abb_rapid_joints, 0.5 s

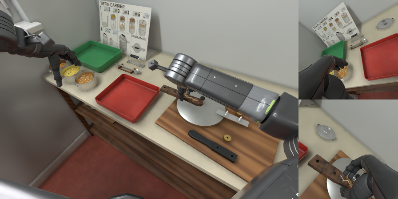R joints 114 49 -97 111 64 -85 83, 545 -222 925, 0 0 -100, 94 -34 0, 25, tips 16 25 124, 24 66 125, 6 66 125, -10 43 56, -22 42 51. L joints 117 52 -73 118 80 -97 64, 466 193 1051, 0 0 -100, -100 0 0, 96, tips 15 12 123, 21 -106 124, 4 -106 125, -13 -107 122, -28 -104 102. Torso joints 186. Base. Camera 118 -206 1368, 64 20 -75, 23 -97 -7
T_ROB_R: MoveAbsJ [114.4,48.9,-97.5,111.0,64.1,-85.1,82.9], vmax, fine, tool0;
T_ROB_R: g_MoveTo 25.5;
T_ROB_R: Set_thumb [15.6,25.4,124.1];
T_ROB_R: Set_index [24.3,66.0,125.5];
T_ROB_R: Set_middle [6.1,65.8,125.1];
T_ROB_R: Set_ring [-10.5,43.3,55.7];
T_ROB_R: Set_little [-22.0,42.0,50.8];
T_ROB_L: MoveAbsJ [116.8,51.8,-72.8,118.0,80.4,-97.2,63.8], vmax, fine, tool0;
T_ROB_L: g_MoveTo 96.0;
T_ROB_L: Set_thumb [15.1,12.0,123.1];
T_ROB_L: Set_index [21.1,-105.7,124.2];
T_ROB_L: Set_middle [4.0,-106.2,125.3];
T_ROB_L: Set_ring [-12.5,-106.9,121.6];
T_ROB_L: Set_little [-28.1,-104.4,102.2];
Set_torso [186.0];
Set_base [0.0,0.0,0.0];

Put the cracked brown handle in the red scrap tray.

T_ROB_R: MoveAbsJ [113.4,27.7,-96.4,100.9,65.0,-89.1,92.3], vmax, fine, tool0;
T_ROB_R: g_MoveTo 10.8;
T_ROB_R: Set_thumb [17.0,43.0,119.1];
T_ROB_R: Set_index [22.9,56.5,123.0];
T_ROB_R: Set_middle [5.4,57.2,122.1];
T_ROB_R: Set_ring [-10.7,43.6,55.5];
T_ROB_R: Set_little [-21.6,41.9,50.8];
T_ROB_L: MoveAbsJ [117.0,51.8,-72.7,118.0,80.5,-97.3,63.9], vmax, fine, tool0;
Set_base [0.0,-0.1,0.0];
